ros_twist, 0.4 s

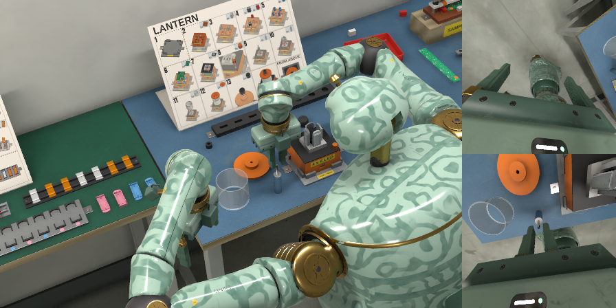R 463 -50 111, 1 0 -100, -33 -94 0, 17. L 350 299 217, 0 0 -100, 32 -95 0, 110. Base. Camera -483 887 1471, 54 -46 -71, -69 -72 -7

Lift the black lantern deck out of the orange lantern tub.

right_twist: {linear: {x: 0.002, y: -0.066, z: 0.119}, angular: {x: 0.00, y: 0.02, z: 0.00}}
right_gripper: {position: 0.030}
left_twist: {linear: {x: 0.000, y: 0.000, z: 0.000}, angular: {x: 0.00, y: 0.00, z: 0.00}}
left_gripper: {position: 0.110}
cmd_vel: {linear: {x: 0.000, y: 0.000}, angular: {z: 0.000}}
